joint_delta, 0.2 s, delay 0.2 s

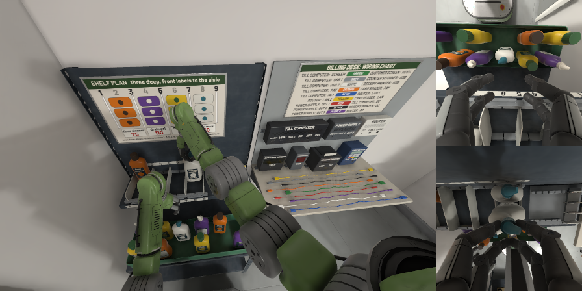R joints -26 60 25 23 130 131 -112, 656 76 1167, 7 -1 -100, 0 -100 1, 19, tips 18 -18 146, 18 17 146, -18 6 147, -18 -4 146. L joints 0 -2 23 100 114 155 24, 478 198 992, 10 0 -99, 0 100 0, 52, tips 18 34 146, 18 -34 147, -18 -35 146, -18 35 147. Torso joints 841. Base. Camera 120 -7 1696, 75 -8 -65, -11 -99 0

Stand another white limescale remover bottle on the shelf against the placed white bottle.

R501492450525535445540485t500522489i500468483m500467478r500533477 L500499501501500500500501t500500500i500500500m500500500r500500500 B500500500
